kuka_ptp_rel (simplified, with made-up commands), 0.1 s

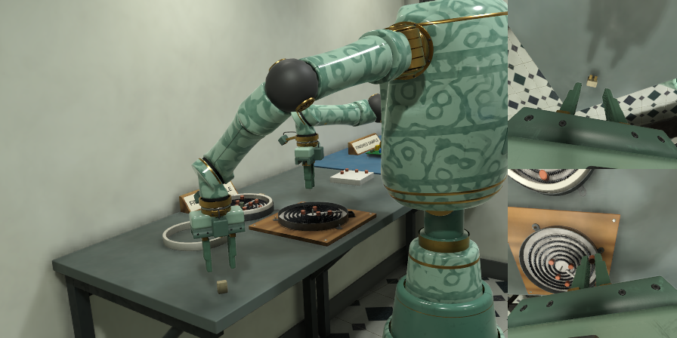R joints 50 20 -68 95 91 -120 99, 410 -71 93, -1 -1 -100, 13 -99 1, 11. L joints 83 76 -118 93 100 -60 -9, 363 490 67, 1 0 -100, -71 -70 -1, 40. Torso joints 409. Base. Camera -312 1421 551, 51 -83 -23, -86 -51 -7

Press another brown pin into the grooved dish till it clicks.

R: PTP_REL {A1 0.05, A2 -2.65, A3 -0.73, A4 -2.32, A5 -1.19, A6 0.63, A7 0.24}
R: GRIP(0.2)
L: PTP_REL {A1 0.01, A2 0.01, A3 0.00, A4 0.04, A5 -0.03, A6 -0.02, A7 0.05}
